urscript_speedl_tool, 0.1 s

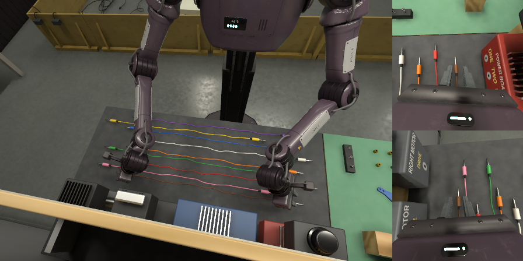R -367 822 244, -57 82 9, 15 0 99, 25. L 289 801 120, 55 82 -18, -32 0 -95, 24. Base. Camera 1731, -7 89 45, 100 7 0

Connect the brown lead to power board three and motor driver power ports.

speedl(in_tool([-0.028, -0.007, 0.048, -0.04, -0.01, 0.05]), a=5) # right
rq_move(198) # right
speedl(in_tool([-0.044, 0.005, 0.104, 0.18, -0.03, -0.29]), a=5) # left
rq_move(198) # left
set_base([0.000, 0.000, 0.00])
